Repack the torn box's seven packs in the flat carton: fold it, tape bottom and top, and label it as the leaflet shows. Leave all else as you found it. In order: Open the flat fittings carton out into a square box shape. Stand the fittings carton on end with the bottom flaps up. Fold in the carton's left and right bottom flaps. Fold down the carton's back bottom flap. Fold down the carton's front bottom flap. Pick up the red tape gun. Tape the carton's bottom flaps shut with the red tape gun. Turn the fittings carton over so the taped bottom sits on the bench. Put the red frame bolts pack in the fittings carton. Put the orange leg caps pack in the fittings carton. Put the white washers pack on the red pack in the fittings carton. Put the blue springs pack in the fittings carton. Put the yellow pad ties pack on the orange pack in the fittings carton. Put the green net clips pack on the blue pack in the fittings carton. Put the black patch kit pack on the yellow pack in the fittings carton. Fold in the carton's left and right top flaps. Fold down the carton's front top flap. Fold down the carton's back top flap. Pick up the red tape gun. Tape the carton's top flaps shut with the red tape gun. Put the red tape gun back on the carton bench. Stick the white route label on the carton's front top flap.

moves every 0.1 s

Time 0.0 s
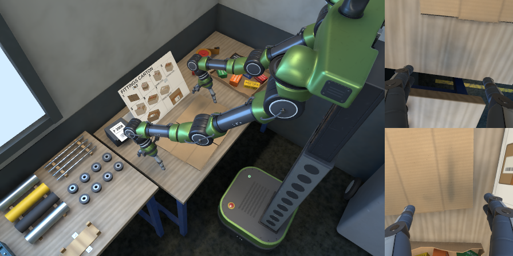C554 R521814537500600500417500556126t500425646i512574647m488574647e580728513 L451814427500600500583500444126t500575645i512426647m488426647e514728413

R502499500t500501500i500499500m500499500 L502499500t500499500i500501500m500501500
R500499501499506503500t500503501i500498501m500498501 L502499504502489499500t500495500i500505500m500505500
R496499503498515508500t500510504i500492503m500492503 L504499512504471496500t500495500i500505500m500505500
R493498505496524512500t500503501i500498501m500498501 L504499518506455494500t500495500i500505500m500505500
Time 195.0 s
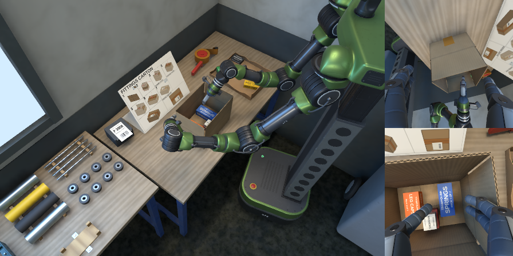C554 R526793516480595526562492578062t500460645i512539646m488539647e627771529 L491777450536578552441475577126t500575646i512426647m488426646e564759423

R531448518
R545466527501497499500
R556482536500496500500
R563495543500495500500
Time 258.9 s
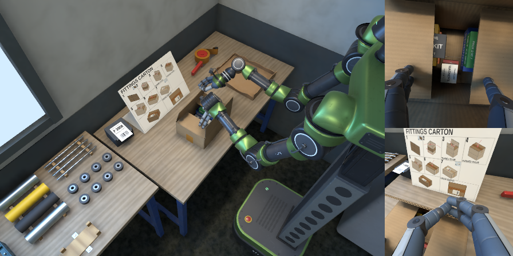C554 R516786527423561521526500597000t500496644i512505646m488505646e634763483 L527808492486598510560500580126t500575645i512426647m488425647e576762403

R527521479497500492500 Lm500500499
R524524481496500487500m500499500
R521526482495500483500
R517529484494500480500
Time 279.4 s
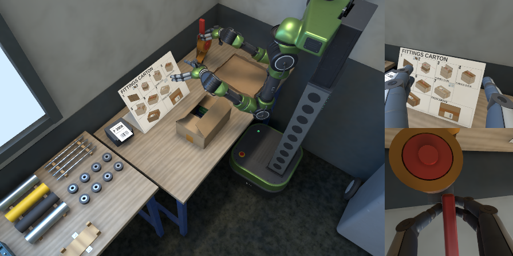C554 R519783641418542539456498410016t500482644i512516646m488514646e636791592 L486762537414527543544500590126t500574646i512426647m488426647e598796498

R502487499 L522509547496508499500t500488500i500513500m500512500
R501481500 L531513567494512498500
R501479500t500525488i500478490m500479490 L534514575494514497500t500498500i500501500m500502500
R501479501 L534515577493515497500t500487502i500509502m500510502
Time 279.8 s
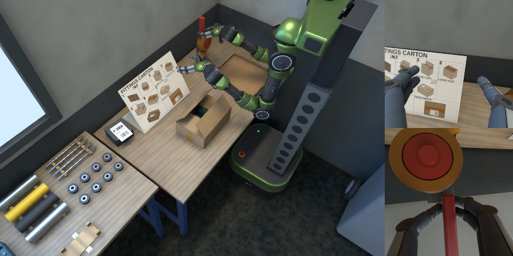C554 R519778641418543539456498410016t500482644i512516646m488514646e635791592 L494766557420531551555504584112t500565646i512436647m488436647e600796498

R502479500501500500500 L533517578493516497500t500498500i500502500m500502500
R502478500 L532518578492517497500t500488501i500510501m500510501
R502477499 L530518578492518496500t500505498i500498498m500497498
R501475499 L529519578491519496500t500497500i500502500m500502500
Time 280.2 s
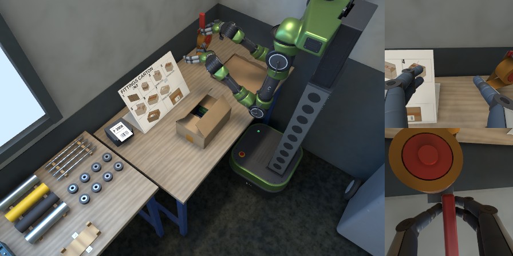C554 R519772641418542539456498410016t500482644i512516646m488514646e632790592 L504772582431539561569508572099t500558647i512442648m488442647e596796500

R501475499 L527520579491520496500t500506498i500495499m500495499
R501475500 L525522579491521496500
R502477500 L523521575491521496500i500497499
R502482500 L517515555493516497500
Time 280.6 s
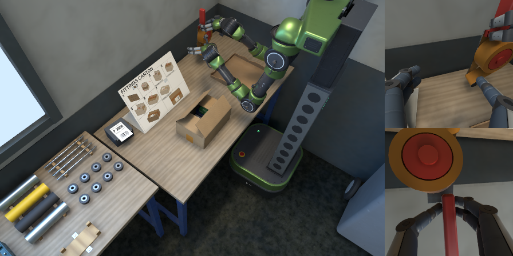C554 R519765641418542539456498410016t500482644i512516646m488514646e629788593 L511780606447548570583512555106t500562645i512439647m488439647e586794509

L510508531t500501500
R502495499
hold
hold
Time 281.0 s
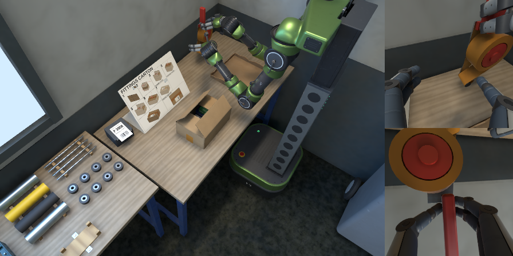C554 R519763641418542539456498410016t500482644i512516646m488514646e628788593 L513781611452550572586512550107t500563645i512439647m488439647e582793514

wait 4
L501499499
hold
hold
R501496500 L501498499
R501490500e499491501 L501492499e499491501
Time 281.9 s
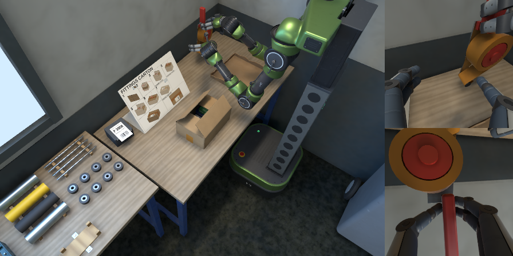C554 R519763641418542539456498410016t500482644i512516646m488514646e628788593 L513781611452550572586512550107t500563645i512439647m488439647e582793514

R501481499e499482501 L501482499e499482501
R502471499e499474501 L501472500e498474502
R502465499e497470501 L501465500e496470503
R502465499e497470501 L502465500e497470503
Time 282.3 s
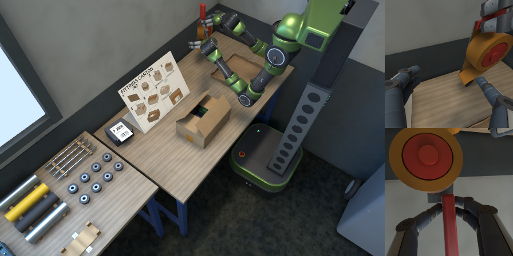C554 R519756641418542539456498410016t500482644i512516646m488514646e627782593 L513774611452550572586512550107t500563645i512439647m488439647e582787514

R501467500e498470501 L501468500e497470502
R501469500e499471501 L501470500e499471501
R501471500e500471501 L501472499e499471500
R502476499e503473500 L501477499e501472499
